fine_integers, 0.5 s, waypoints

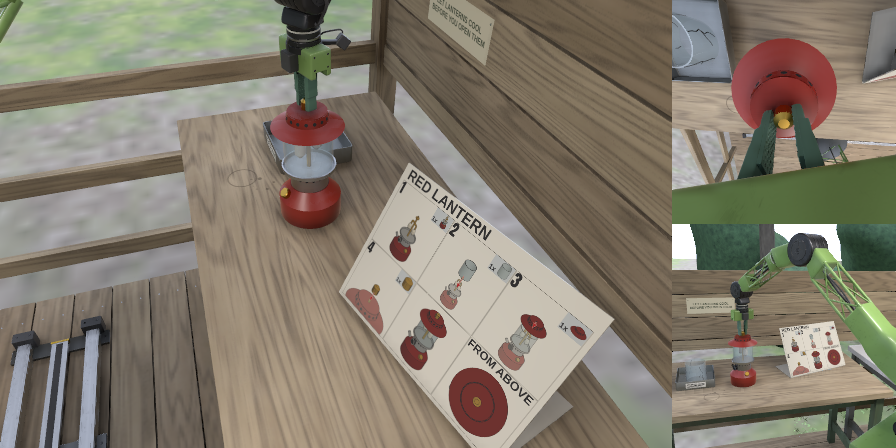R 986 87 274, 0 0 -100, -13 -99 0, 22. Camera 368 -642 800, 52 54 -66, 72 -69 0
98584,8656,27395,-31327,2011,-27,2179

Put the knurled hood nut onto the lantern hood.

98585,8656,27288,-28117,13976,-41,29
